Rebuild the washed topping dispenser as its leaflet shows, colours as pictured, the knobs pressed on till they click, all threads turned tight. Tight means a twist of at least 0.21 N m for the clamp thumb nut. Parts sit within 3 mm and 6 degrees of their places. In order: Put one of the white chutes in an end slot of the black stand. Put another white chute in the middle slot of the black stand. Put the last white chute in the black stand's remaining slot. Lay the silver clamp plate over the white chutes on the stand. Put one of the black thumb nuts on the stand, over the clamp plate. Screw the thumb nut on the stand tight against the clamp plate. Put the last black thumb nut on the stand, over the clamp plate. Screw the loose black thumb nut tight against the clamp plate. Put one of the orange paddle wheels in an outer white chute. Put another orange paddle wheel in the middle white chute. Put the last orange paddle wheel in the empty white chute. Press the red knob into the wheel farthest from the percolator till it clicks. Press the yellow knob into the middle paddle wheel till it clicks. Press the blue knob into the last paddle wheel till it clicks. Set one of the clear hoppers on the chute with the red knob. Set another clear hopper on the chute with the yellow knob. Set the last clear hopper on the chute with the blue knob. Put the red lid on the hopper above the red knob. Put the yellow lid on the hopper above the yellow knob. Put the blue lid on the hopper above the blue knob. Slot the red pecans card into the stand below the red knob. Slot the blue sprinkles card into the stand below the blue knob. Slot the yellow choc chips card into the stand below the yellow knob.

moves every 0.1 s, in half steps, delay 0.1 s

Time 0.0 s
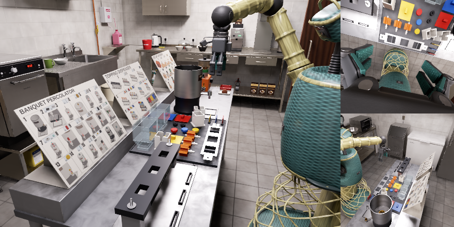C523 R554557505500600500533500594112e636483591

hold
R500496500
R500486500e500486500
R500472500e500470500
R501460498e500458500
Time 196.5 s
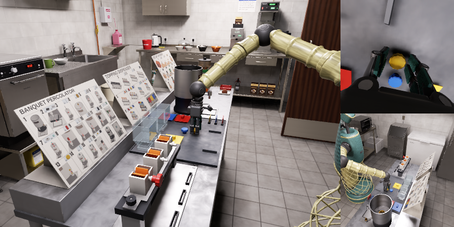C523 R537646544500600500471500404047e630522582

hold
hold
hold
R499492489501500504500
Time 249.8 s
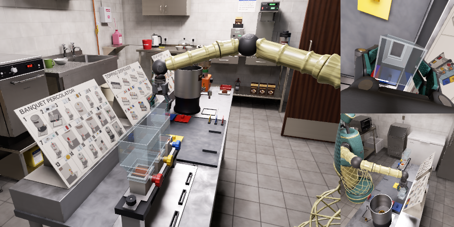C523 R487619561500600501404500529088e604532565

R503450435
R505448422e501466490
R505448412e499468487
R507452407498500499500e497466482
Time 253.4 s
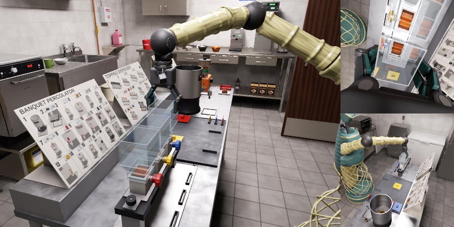C523 R495579450500600500404500529088e589499521

R501514498
R501512498e496512505
R500508500
hold
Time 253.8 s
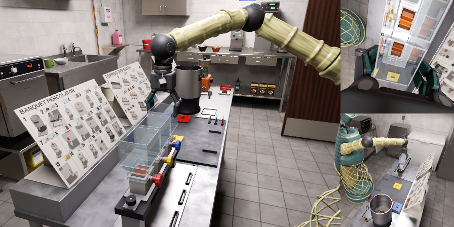C523 R495582450500600500404500529088e588501522

hold
hold
R501500498500500500512
hold
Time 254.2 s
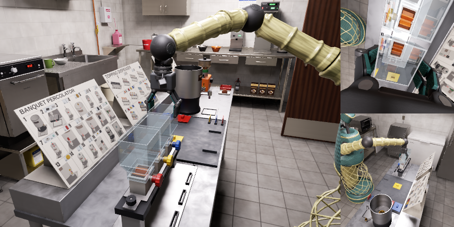C523 R495582450500600500404500529088e588501522

hold
hold
hold
hold
R500486500
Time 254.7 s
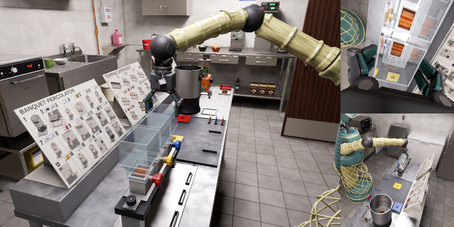C523 R495582450500600500404500529100e588501522

R501472502
R504460509
R505458520
R506462537
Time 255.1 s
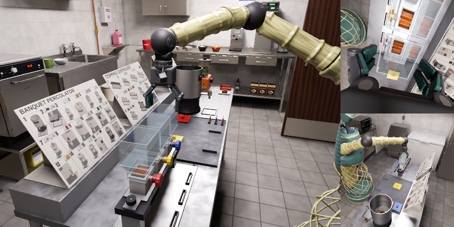C523 R495575452500600500404500529100e591498523

R510472553e525492538
R514492568e527500553
R517510583e529506562
R518528592e531512567
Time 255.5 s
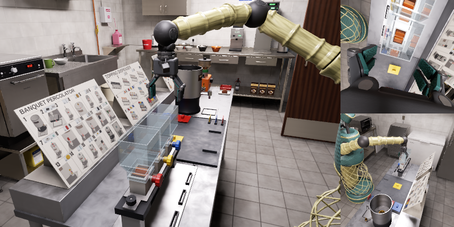C523 R498573466500600500404500529100e596497533

R518540594e532518565
R520544595e532522565
R519544596e534522563
R519542596e535522561
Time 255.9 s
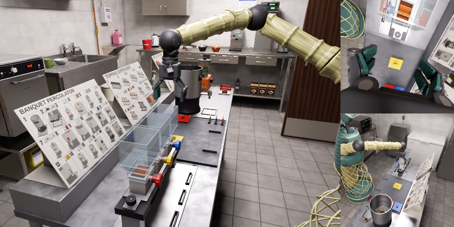C523 R502582487500600500404500529100e603501548

R519544596500500500460e534524559
R518544594500500500460e534526557
R520544595500500500460e535526553
R519544596502500501460e536528551
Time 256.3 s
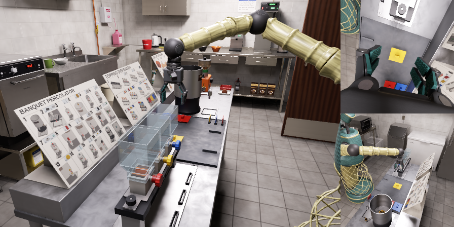C523 R506591508500600499404500529061e611507560

R520542595502500501472e534528549
R520544595e535526545
R519544596e534528542
R519544596e534532542
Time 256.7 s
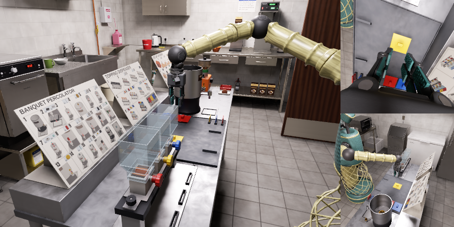C523 R509600526500600500404500529034e617511568

R519542596e533532540
R520544595e532530536
R520542595e530528533
R520542595e529528531
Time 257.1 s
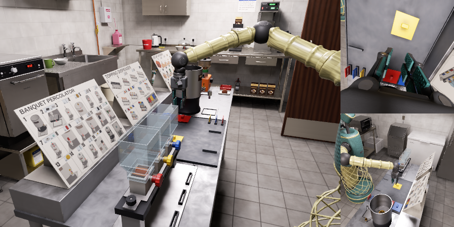C523 R514611550500600500404500529034e626520579

R519544596e529534531
R520546595
R520542595
R519542590
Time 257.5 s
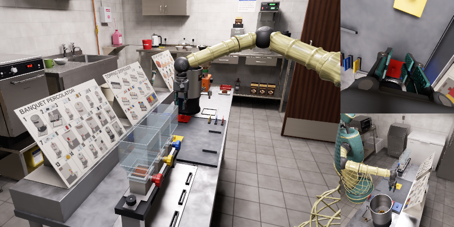C523 R517619568500600500404500529034e631525584

R518542586e518532519
R515542575e514536518
R512542561
R509534544
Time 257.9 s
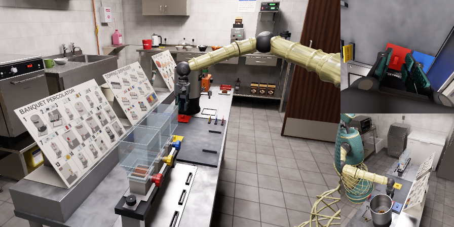C523 R521630587500600500404500529034e635533588

R507526529
R504518516
R501514504
hold
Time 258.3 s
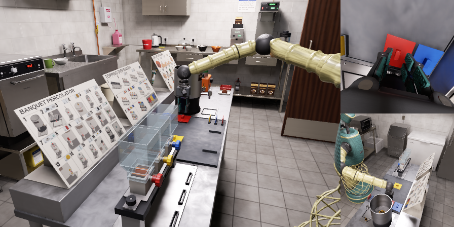C523 R522634592500600500404500529034e635535589

hold
hold
hold
R501516498
